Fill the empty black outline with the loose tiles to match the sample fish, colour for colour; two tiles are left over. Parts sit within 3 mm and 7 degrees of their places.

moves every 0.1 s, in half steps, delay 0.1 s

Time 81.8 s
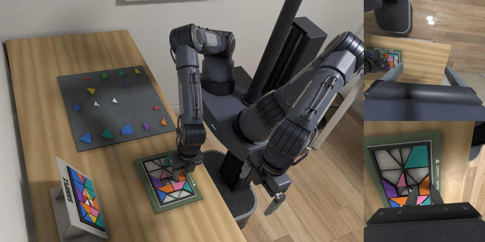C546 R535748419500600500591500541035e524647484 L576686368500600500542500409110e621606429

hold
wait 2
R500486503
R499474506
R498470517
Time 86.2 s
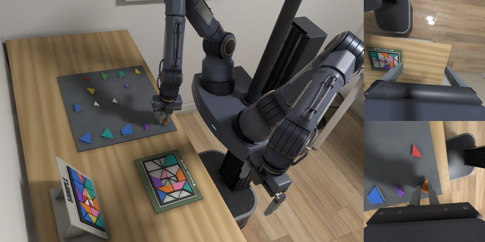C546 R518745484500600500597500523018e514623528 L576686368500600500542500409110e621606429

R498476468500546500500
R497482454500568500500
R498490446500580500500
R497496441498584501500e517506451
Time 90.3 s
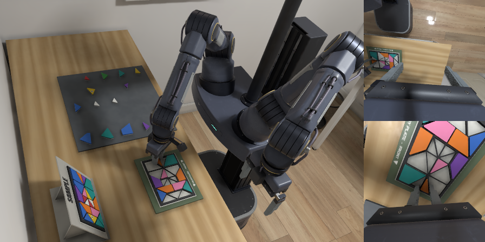C546 R514748435500600501446501416025e535635487 L576686368500600500542500409110e621606429

R490470513498502501500
R477474526500504500505e483482526
R456480547500506500500
R435486566500508500500
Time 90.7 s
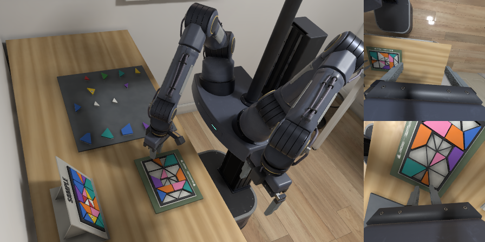C546 R510742438500600500445500417025e534631491 L576686368500600500542500409110e621606429

R421490580500510500500
R414494585500510500500
R416496584500510500500
R411498588500510500500
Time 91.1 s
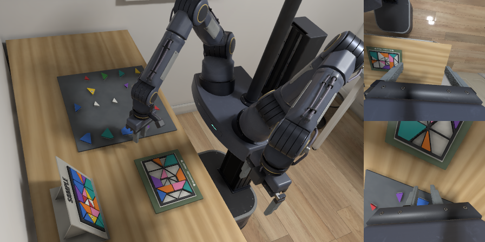C546 R492741456500600500439500421030e525628501 L576686368500600500542500409110e621606429

R413500586500510500500
R413502586500510500500
R414502585500510500500
R413506586500510500500
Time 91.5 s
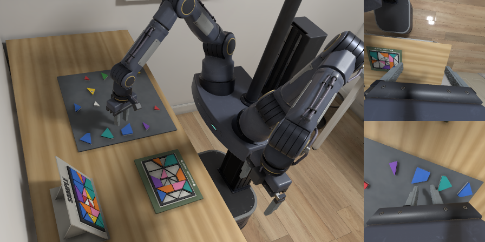C546 R473741474500600500433500426030e516628512 L576686368500600500542500409110e621606429

R416510584500510500500
R417512583501512502500
R425512576501510502500
R440510563498506501500
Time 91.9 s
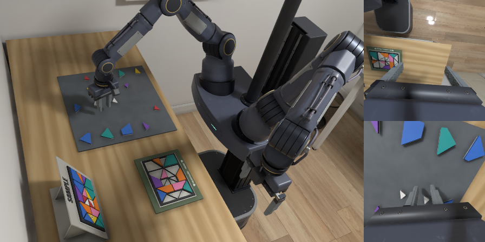C546 R454743493500600501427501432030e506632521 L576686368500600500542500409110e621606429

R458508543498504501500
R479504522500504500500
R493500508
hold
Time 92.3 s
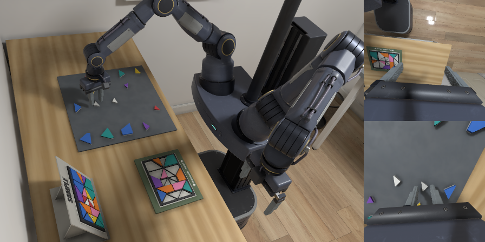C546 R446745500500600500425500434030e501636526 L576686368500600500542500409110e621606429

R501500502
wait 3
R503498500
hold
R502498499
hold
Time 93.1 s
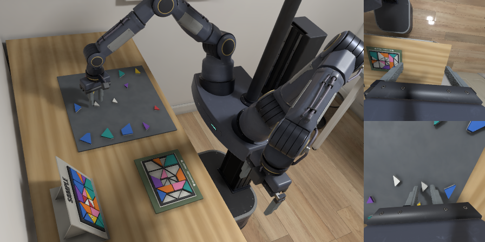C546 R447745500500600500425500434030e501636526 L576686368500600500542500409110e621606429

hold
hold
R501506502500498500500
R500514500500496500500
R500516500
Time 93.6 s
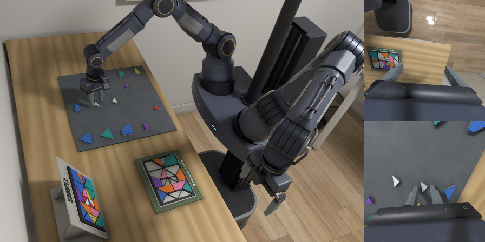C546 R447746500500600500425500433030e501637525 L576686368500600500542500409110e621606429

R500512503
R500508503
R501504502
hold
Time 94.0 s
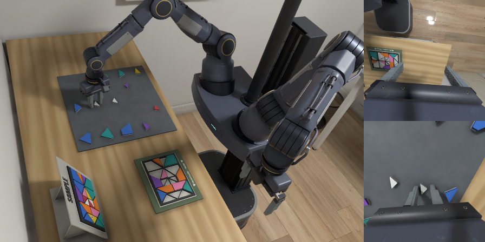C546 R446749500500600500426500433030e500639525 L576686368500600500542500409110e621606429

R502500503500500500478
hold
R501498502
hold
hold
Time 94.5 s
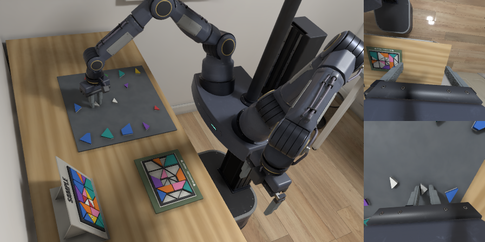C546 R446749500500600500426501433017e500639525 L576686368500600500542500409110e621606429

hold
R504506502500500500496
hold
R502506503500500500504
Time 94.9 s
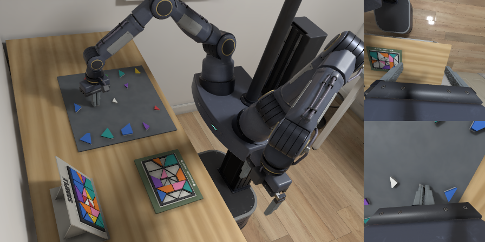C546 R446748500500600500426500433004e500638525 L576686368500600500542500409110e621606429

hold
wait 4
R501498502
hold
hold
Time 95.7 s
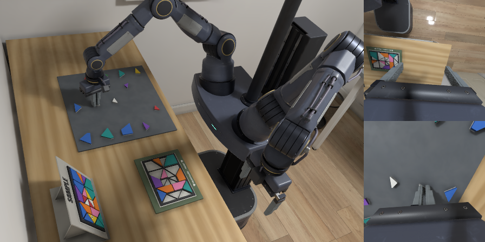C546 R446748500500600500426500433007e500638525 L576686368500600500542500409110e621606429

hold
R501500502500500500524
hold
hold
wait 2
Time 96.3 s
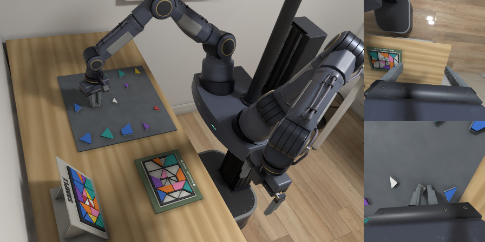C546 R446748500500600500426500433022e500639525 L576686368500600500542500409110e621606429

hold
R501500502
hold
hold
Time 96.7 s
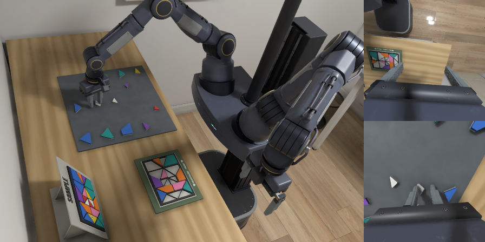C546 R446748500500600501426500433031e500639525 L576686368500600500542500409110e621606429

hold
R503492500
R504484502
R502480503
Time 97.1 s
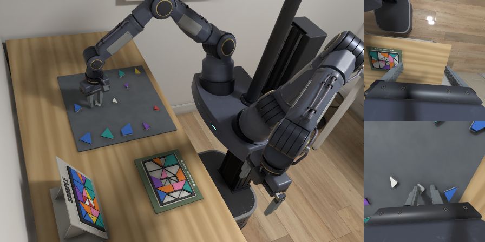C546 R446748500500600501426501433031e500638525 L576686368500600500542500409110e621606429

R501484502
hold
hold
R501502502
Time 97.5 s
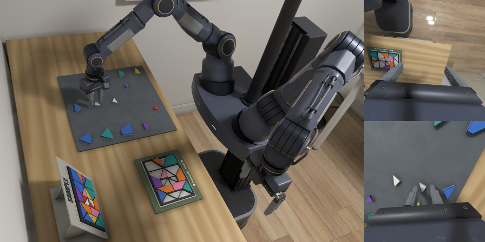C546 R446745500500600501426500433031e502636525 L576686368500600500542500409110e621606429

hold
hold
hold
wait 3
R501504504500490500500
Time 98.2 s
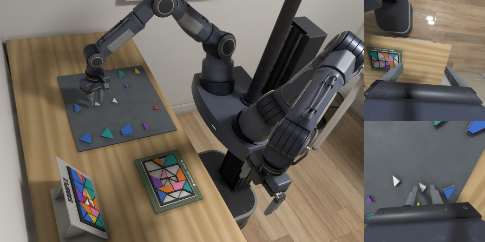C546 R446745500500600501426500433031e501637525 L576686368500600500542500409110e621606429

R502510506500482500500
R503512508500482500500
R502510506498488501500
R501508504498494501500
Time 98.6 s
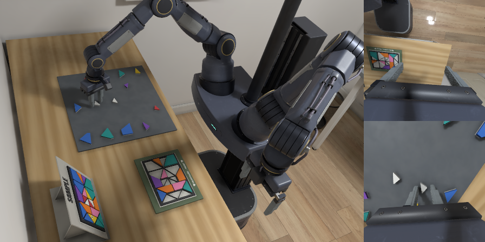C546 R447747501500600501434500425031e501637526 L576686368500600500542500409110e621606429

R501506502500498500500
R501506502
hold
hold
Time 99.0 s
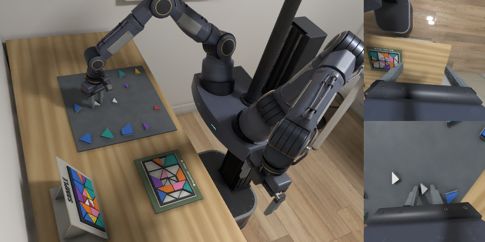C546 R447749501500600500435500424031e500638526 L576686368500600500542500409110e621606429

R501498502500500500477
hold
hold
hold
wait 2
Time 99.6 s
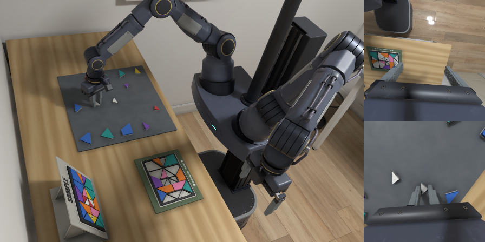C546 R447749501500600500435500424016e500639526 L576686368500600500542500409110e621606429

hold
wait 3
R503484500
R504472499500498500500
R511468491500492500500
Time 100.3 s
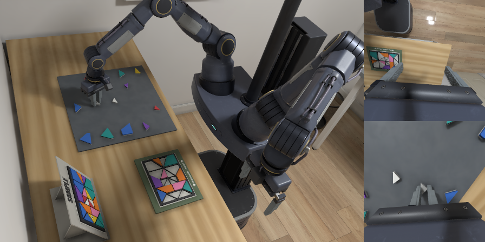C546 R447747501500600500435500424015e500638527 L576686368500600500542500409110e621606429

R523472477500486500500
R543476454500472500500
R561482432500458500500
R574490419500450500500
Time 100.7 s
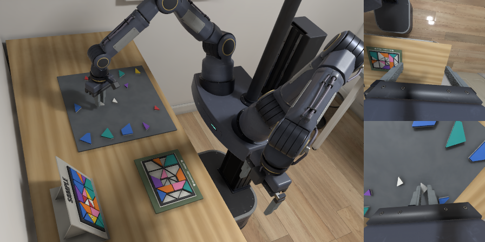C546 R453742493500600500449500414015e504633526 L576686368500600500542500409110e621606429

R579494413500446500500
R579498413499446498500
R577500414499446498500
R583500412500444500500
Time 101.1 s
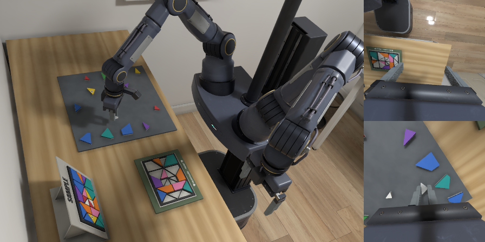C546 R470741474500600500487500401015e510630518 L576686368500600500542500409110e621606429

R582498413500446500500
R579498413499446498500
R579500413499446498500
R580500411498444501500
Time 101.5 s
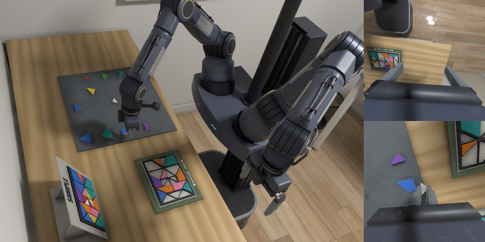C546 R487741454500600500529500404015e515631508 L576686368500600500542500409110e621606429

R579500413498446501500
R580502411500444500500
R580506411500444500500
R579510413497446500500e521542446
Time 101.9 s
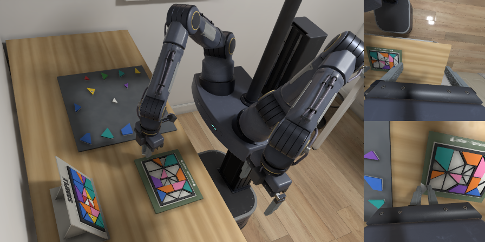C546 R505741434500600501566501425015e520636497 L576686368500600500542500409110e621606429

R579512415497448500500
R569512426500452500500
R557510437500460500500
R539508459497474500500
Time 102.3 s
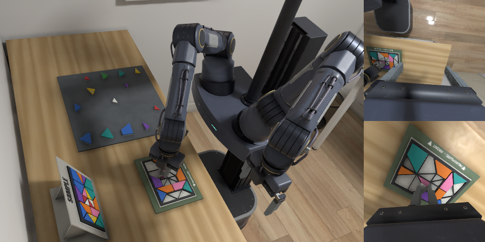C546 R521744416500600501589500455015e526645484 L576686368500600500542500409110e621606429

R521506481497486500500
hold
R501498502
hold
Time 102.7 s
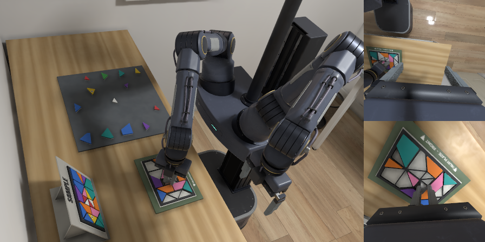C546 R525746411500600499593500464015e529649480 L576686368500600500542500409110e621606429

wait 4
R500498503
hold
hold
R501502504
R501506504
R500508503
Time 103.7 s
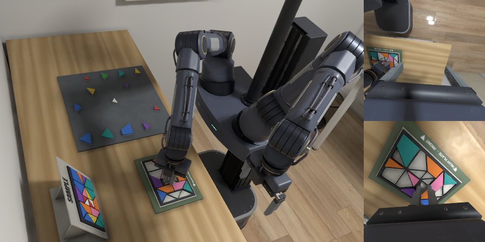C546 R524746411500600499593500464015e529649481 L576686368500600500542500409110e621606429

R500506503
R501504502
hold
hold
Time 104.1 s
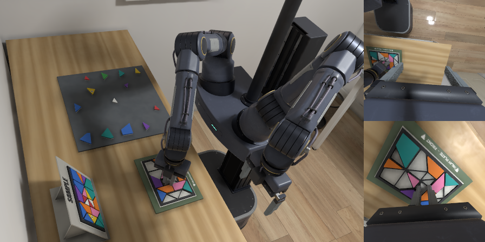C546 R524747411500600500593500464015e529650480 L576686368500600500542500409110e621606429

hold
R500498503500500500510
R500500503500500500506
hold
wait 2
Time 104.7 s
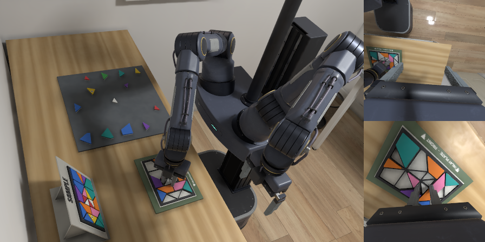C546 R524747411500600500593500463024e529650480 L576686368500600500542500409110e621606429

hold
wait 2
R502488503
R499476506
R492472516500496500500
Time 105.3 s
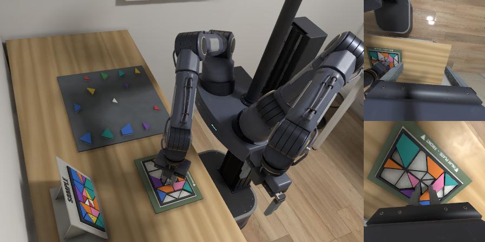C546 R524746411500600500593500464021e529650480 L576686368500600500542500409110e621606429

R482476532500490500509
R464480558500484500500
R449486584500476500500
R438490602500472500500
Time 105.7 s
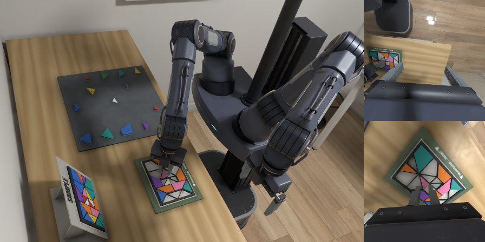C546 R518742421500600500596500472022e525644486 L576686368500600500542500409110e621606429

R434494610500470500500
R434498610500468500500
R431498613501468502500e450478588
R432498612501468502500
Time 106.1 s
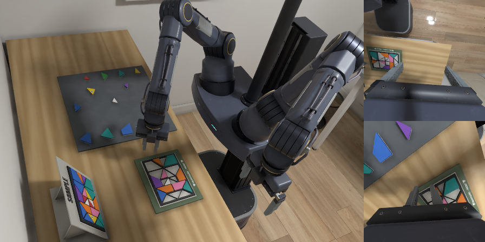C546 R504741444500600499600500496030e514635504 L576686368500600500542500409110e621606429

R432498612500468500500
R432500612500468500500
R432500612500468500500
R434504610500470500500
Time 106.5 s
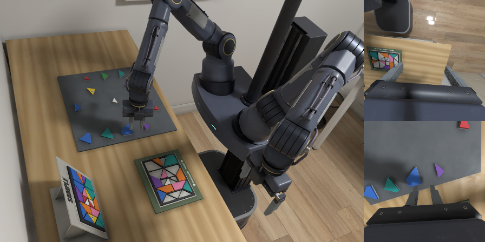C546 R489741469500600499598500520030e506631524 L576686368500600500542500409110e621606429

R432508612501470502500
R433510609503468500500
R433510609502468499500
R441510597500472500500
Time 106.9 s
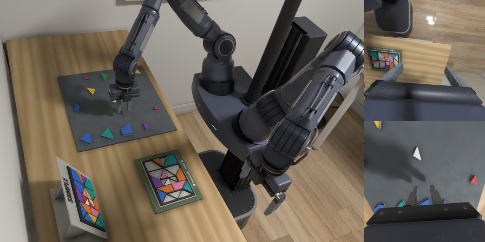C546 R474743493500600500590500543030e502632543 L576686368500600500542500409110e621606429

R452510581500478500500
R468508553501486502500
R484506528501492502500
R496502511
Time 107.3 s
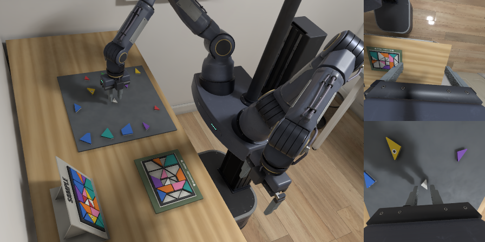C546 R465745508500600500583500556030e500634555 L576686368500600500542500409110e621606429

hold
hold
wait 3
R502498499
hold
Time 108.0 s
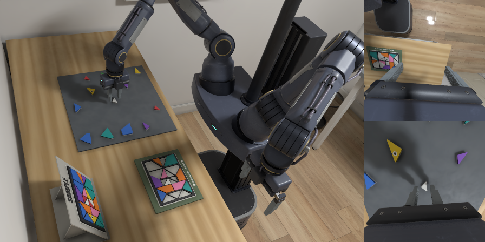C546 R464745509500600500583500556030e500635555 L576686368500600500542500409110e621606429

hold
hold
R502506499
R502514499
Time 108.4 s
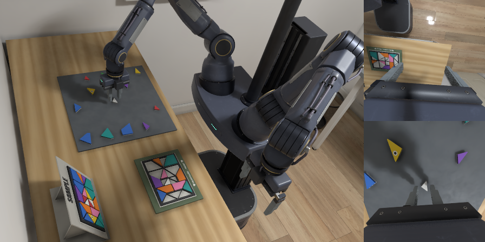C546 R464745508500600500583500556030e500635555 L576686368500600500542500409110e621606429

R502516499
R501514502
R501508502
R501504502
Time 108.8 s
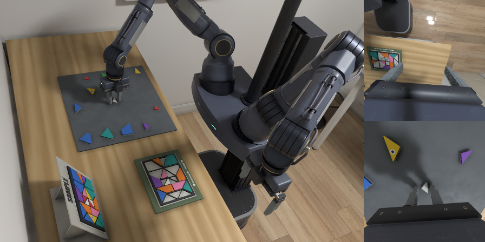C546 R464749508500600500583500556030e499636554 L576686368500600500542500409110e621606429

hold
hold
R501498502498500501478
hold
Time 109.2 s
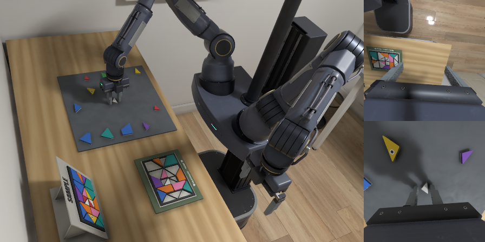C546 R464749508500600500583500556030e498637554 L576686368500600500542500409110e621606429

hold
hold
hold
hold
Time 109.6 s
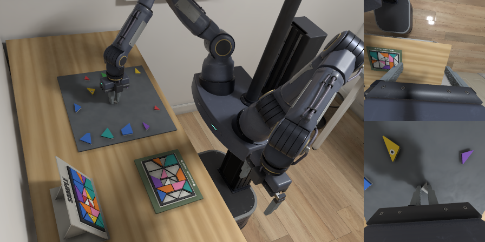C546 R464749508500600500583500556015e498637554 L576686368500600500542500409110e621606429

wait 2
R501486502
R503472498500502500500
R511468489500510500500
R522472473500522500500
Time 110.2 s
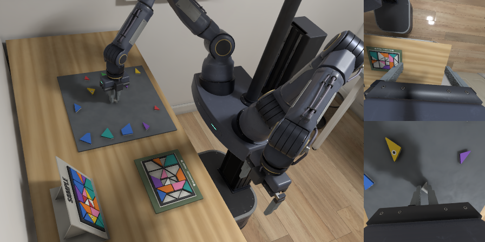C546 R464746508500600500583500556015e500635555 L576686368500600500542500409110e621606429

R539478449502542499500
R558482424500562497500
R570488407500574500500
R576496402500580500500
